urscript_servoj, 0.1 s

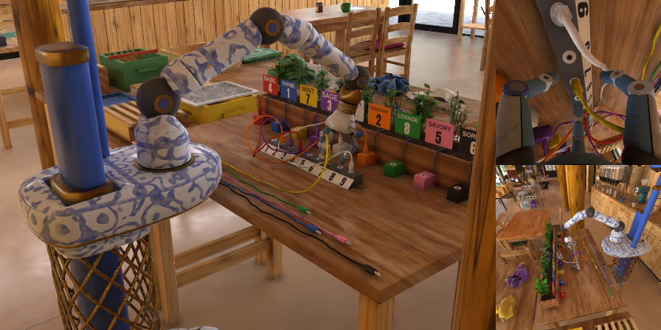R joints 12 57 -3 71 11 68 -160, 568 -86 879, -22 19 -96, -75 60 29, 69, tips 0 -42 146, 38 23 146, -36 21 146. Torso joints 578. Base. Camera -519 -1250 1505, 52 77 -38, 82 -57 -4
servoj([0.2058, 0.9956, -0.0487, 1.2418, 0.1889, 1.1788, -2.7973])
rq_move(131)
set_thumb([0.000, -0.042, 0.146])
set_index([0.038, 0.023, 0.146])
set_middle([-0.036, 0.021, 0.146])
set_torso([0.578])
set_base([0.000, 0.000, 0.0000])

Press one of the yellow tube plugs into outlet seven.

servoj([0.2060, 0.9964, -0.0486, 1.2417, 0.1889, 1.1786, -2.7976])
rq_move(122)
set_thumb([0.000, -0.041, 0.147])
set_index([0.046, 0.027, 0.144])
set_middle([-0.035, 0.021, 0.146])
